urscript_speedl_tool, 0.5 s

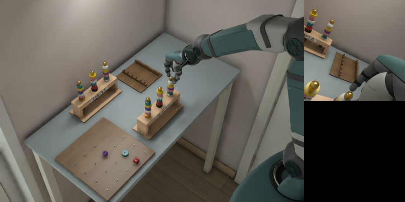R 84 923 951, -8 100 -5, -51 0 86, 11, tips 15 28 125, 15 65 126, 6 44 72. Base. Camera 1090, 1 74 67, 100 -2 0

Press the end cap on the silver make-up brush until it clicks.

speedl(in_tool([0.002, -0.021, -0.063, 0.00, 0.00, 0.00]), a=5)
rq_move(204)
set_thumb([0.000, -0.012, 0.000])
set_index([0.000, 0.015, 0.000])
set_middle([0.000, 0.000, 0.000])
set_base([0.000, 0.000, 0.000])
